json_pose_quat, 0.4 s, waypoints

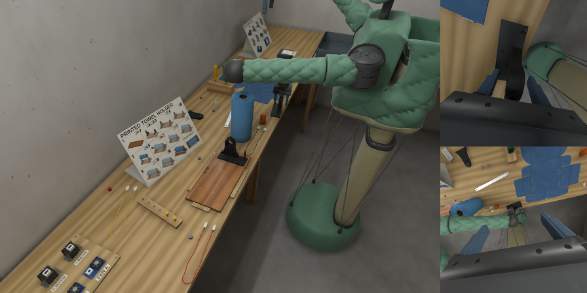R 629 -129 620, 0 0 -100, 0 -100 0, 110. L 469 -85 82, 0 0 -100, -99 -14 0, 60. Base. Camera 151 1489 1098, 32 -67 -67, -90 -43 -1
{"right": {"position": [0.629, -0.129, 0.620], "rotation": [0.001, 1.000, 0.000, -0.001], "gripper": 0.110}, "left": {"position": [0.469, -0.085, 0.082], "rotation": [0.001, 0.756, -0.655, -0.002], "gripper": 0.060}, "base": [0.000, 0.000, 0.000]}

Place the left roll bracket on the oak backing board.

{"right": {"position": [0.629, -0.130, 0.620], "rotation": [0.001, 1.000, 0.000, 0.000]}, "left": {"position": [0.469, -0.085, 0.067], "rotation": [0.000, 0.756, -0.655, -0.001]}}
